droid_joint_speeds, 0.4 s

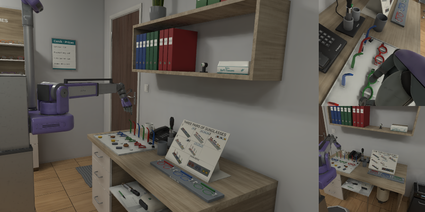R joints -30 89 218 -27 -92 133, 721 280 236, 31 20 -93, -11 -96 -25, 14, tips 15 24 122, 15 71 123, 6 37 87, -9 31 78, -18 32 70. Torso joints 706. Base. Camera -260 -1534 618, 57 81 -15, 82 -57 4

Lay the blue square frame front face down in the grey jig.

[-0.28, -0.34, 0.048, -0.30, 0.12, 0.35, 0.84, 0.000, 0.000, 0.000, 0.000, 0.000, 0.000, 0.000, 0.000, 0.000, 0.000, 0.000, 0.000, 0.000, 0.000, 0.000, 0.000, 0.000, 0.000, 0.000]
